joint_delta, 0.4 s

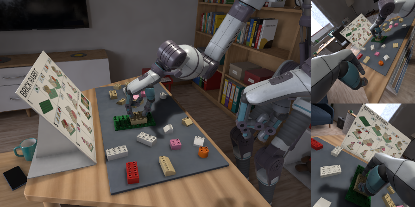R joints 42 13 -36 107 -5 -85 44, 695 -25 59, 7 1 -100, 99 -12 6, 14, tips 21 37 152, 22 87 156, 9 54 93. L joints 51 90 -52 130 65 -37 16, 507 354 179, 0 0 -100, -85 53 0, 3, tips 21 -41 153, 24 -75 155, 8 -54 93. Torso joints 486. Camera 864 661 471, -29 -84 -47, -95 32 1

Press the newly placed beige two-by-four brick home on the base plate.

R494501492501478514504507t501491502i500499499m499500500 L502499502499504497498501t500500500i500499500m500500500 T499
